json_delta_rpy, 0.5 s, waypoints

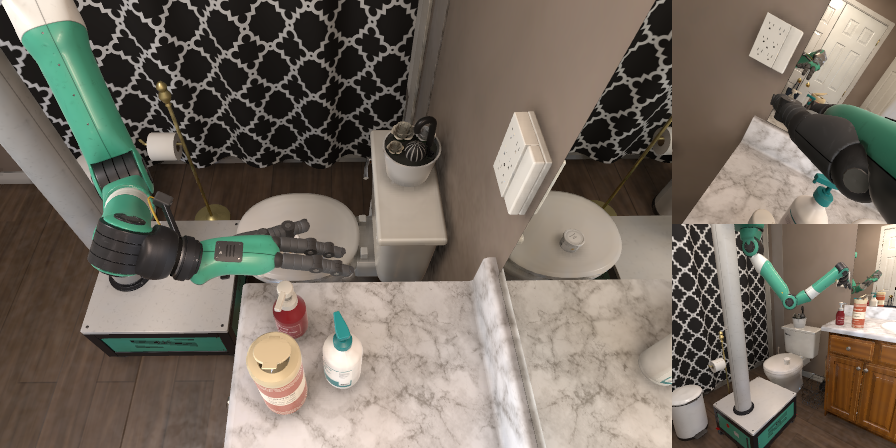R 527 -455 1091, 33 10 -94, 94 -1 33, 34, tips 81 124 93, 37 173 124, 6 183 133. Camera 627 -842 1806, 0 57 -82, 100 -1 -1

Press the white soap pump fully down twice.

{"arm": {"position": {"x": 0.0, "y": 0.0, "z": -0.1}, "grip": 0.00, "thumb": {"thumb_x": -43.8, "thumb_y": -62.3, "thumb_z": 11.1}, "index": {"index_x": -11.8, "index_y": -107.8, "index_z": 31.8}, "middle": {"middle_x": 2.0, "middle_y": -129.0, "middle_z": -37.2}}}
